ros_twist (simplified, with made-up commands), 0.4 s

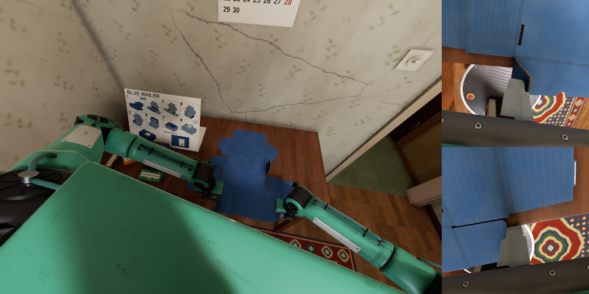R 405 -157 12, 0 -1 -100, 17 -98 1, 0. L 349 156 67, 4 -17 -98, 16 -97 18, 0. Base. Head 22 55. Camera 113 33 829, 54 21 -82, 37 -93 0

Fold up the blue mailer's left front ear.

right_twist: {linear: {x: -0.001, y: 0.001, z: 0.001}, angular: {x: 0.00, y: 0.00, z: 0.00}}
right_gripper: {position: 0.000}
left_twist: {linear: {x: 0.017, y: -0.098, z: -0.080}, angular: {x: -0.44, y: -0.08, z: 0.00}}
left_gripper: {position: 0.000}
cmd_vel: {linear: {x: 0.000, y: 0.000}, angular: {z: 0.000}}
head: {pan: 0.00, tilt: 0.00}
